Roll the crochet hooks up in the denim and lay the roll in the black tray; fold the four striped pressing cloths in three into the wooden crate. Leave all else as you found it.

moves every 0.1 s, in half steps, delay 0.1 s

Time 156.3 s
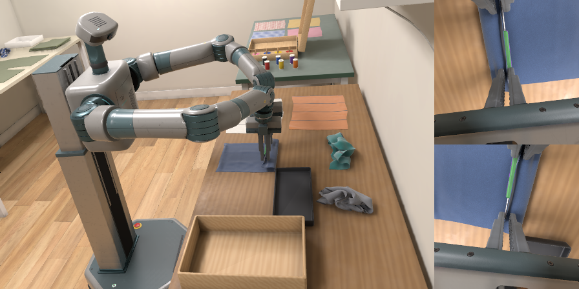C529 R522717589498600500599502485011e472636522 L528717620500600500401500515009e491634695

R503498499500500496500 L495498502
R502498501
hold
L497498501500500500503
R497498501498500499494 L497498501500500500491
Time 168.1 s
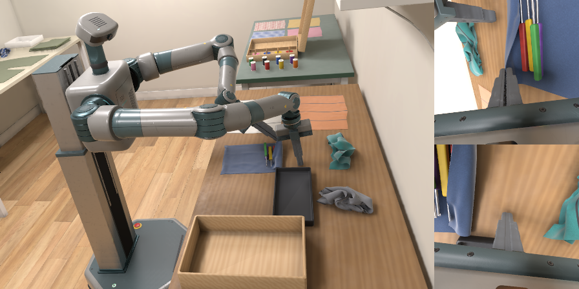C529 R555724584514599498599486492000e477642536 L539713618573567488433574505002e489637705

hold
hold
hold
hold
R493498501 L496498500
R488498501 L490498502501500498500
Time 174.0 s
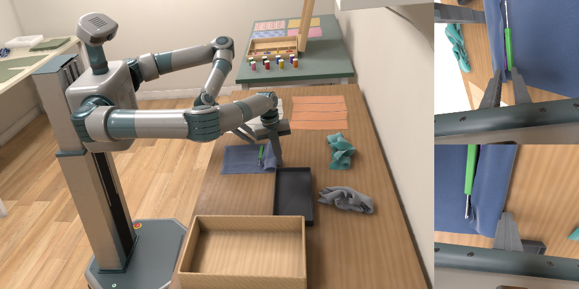C529 R536722587514599498599486492000e473637524 L516714622568573489427568506021e489635707

L494492499505500524500
L496494498502500514500
hold
hold
L497498501
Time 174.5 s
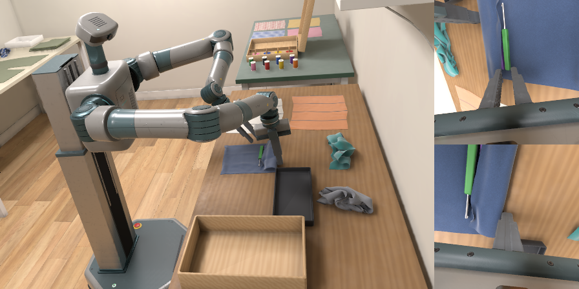C529 R536722587514599498599486492000e473637524 L515713622557582491418557507021e488632708

hold
R498496499 L497498501500500500510
R501488498 L500498500501500503500
R502480496 L500496500501500507509
R503468493 L503494499503500512500
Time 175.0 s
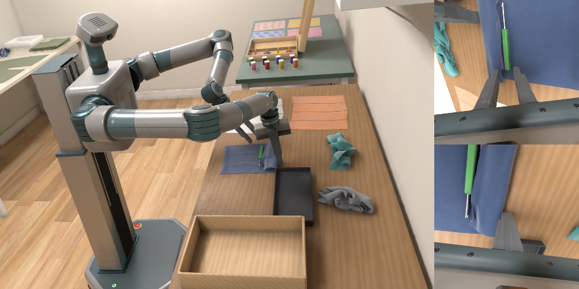C529 R536721586514599498599486492000e473637524 L515713622555583491417556507040e488631708

R502462490 L504494500503500519510
R503462488 L507494499504500521500
R501468487500500500510e498482499 L508494497503500523510
R491478490501500503507 L508494497503500523500
R478488490500500504509 L509496495503500523510
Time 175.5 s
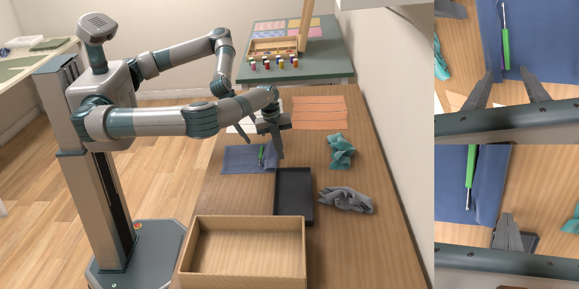C529 R537714584514599498599486492004e472633522 L517712621541591493409542508060e488629708

R459494493501500507500 L511498496503500523500
R445496495500500509504 L513500495505500524510
R429496497502500510500 L516500494505500524500
R419496501503500512504 L517502492505500524510
R411496502503500512500e484492471 L517502492505500524500
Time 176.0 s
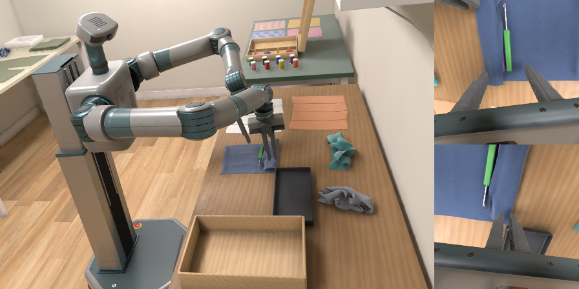C529 R525714583507600499599493491016e469632516 L521712620523597496403524509090e489629705

R408496505501500512504 L515502491503500523510e507508470
R410496506500500511500 L513502490503500519500
R413498509500500509500 L513502490502500516500
R418502512 L512504488503500512500
R420504517501500503506 L511504485501500512504
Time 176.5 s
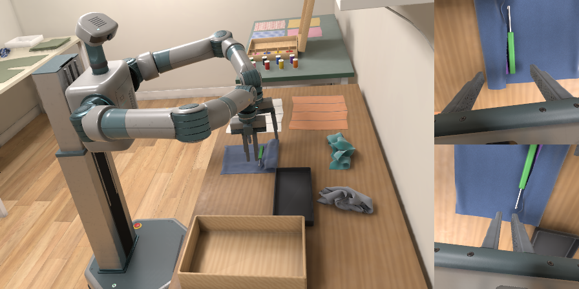C529 R506713584501600500600499492020e466630510 L524713618508600498401508510100e490631698

R421508520 L510506483502500510500
R420510523 L509506480500500509500
R423514525 L509508480501500507500
R428516525501500503506e504504506 L507510479500500504503
R440516521 L505510485501500503500
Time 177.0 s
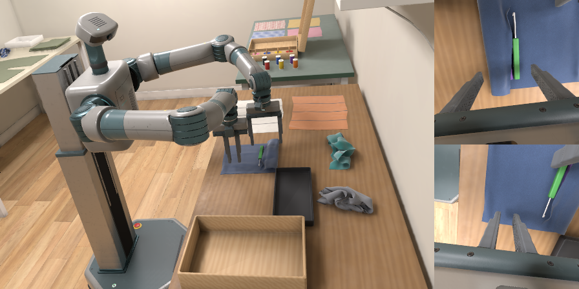C529 R489716589501600500600499491032e465630509 L526715613501600499400501510107e491634691

R454514519 L505512489501500503500
R468514512 L502516495
R479514508 L501522498
R486514507 L499526502
R489512506 L497526501
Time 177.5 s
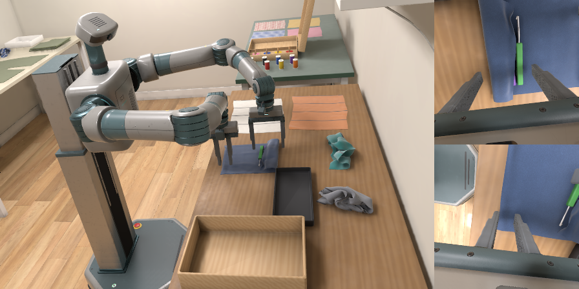C529 R482720591500600500600500491032e466632510 L527719612500600500400500510107e492637688

R492510503 L497522501
R495506502 L498518499500500500493
hold
L500504500499500497487
R497500501 L499498502
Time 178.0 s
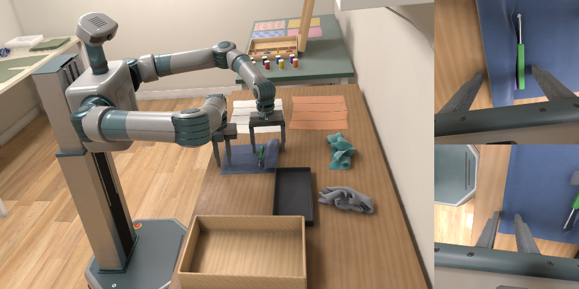C529 R481721591500600500600500491032e467633510 L527723612500600500400500510107e492640688

L499496502499500497481
L499496502499500497500
L499496502500500496494
L499498502500500496500
L500496500500500496494
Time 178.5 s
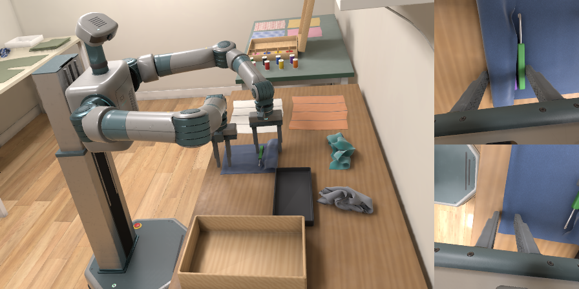C529 R481722591500600500600500491032e467633510 L528723612503600499401503510081e492639689

L500498500500500496500
L500496500498500495494
L499498502498500495500
R499498502 L499496502500500496494e499496502
L497496501499500497500e500492496
